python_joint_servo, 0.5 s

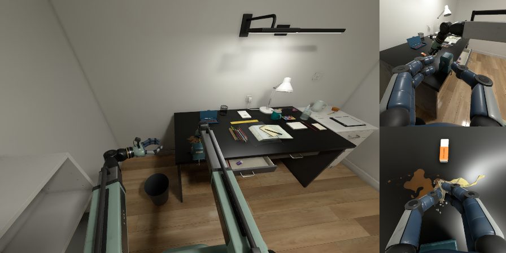R joints 1 87 267 -3 -56 100, 862 -194 808, 51 -5 -86, -17 -98 -4, 0, tips 0 -7 146, 12 6 148, -12 5 147. L joints 19 88 56 80 -82 -1, 608 111 997, 44 -88 -17, -89 -45 0, 30, tips 0 24 146, 12 -23 146, -12 -23 146. Torso joints 549. Camera 47 -10 1535, 80 -9 -60, -11 -99 0
right.servo_j([0.018, 1.511, 0.267, -0.048, -0.971, 1.750])
right.gripper.move(0.000)
right.move_thumb(0.000, -0.007, 0.146)
right.move_index(0.012, 0.006, 0.148)
right.move_middle(-0.012, 0.005, 0.147)
left.servo_j([0.333, 1.532, 0.056, 1.400, -1.433, -0.020])
left.gripper.move(0.030)
left.move_thumb(0.000, 0.024, 0.146)
left.move_index(0.012, -0.023, 0.146)
left.move_middle(-0.012, -0.023, 0.146)
torso.move(0.549)

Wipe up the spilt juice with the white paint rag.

right.servo_j([-0.018, 1.466, 0.272, -0.009, -0.911, 1.789])
right.move_thumb(0.000, 0.005, 0.141)
right.move_index(0.012, -0.005, 0.143)
right.move_middle(-0.012, -0.003, 0.143)
left.move_thumb(0.000, 0.025, 0.145)
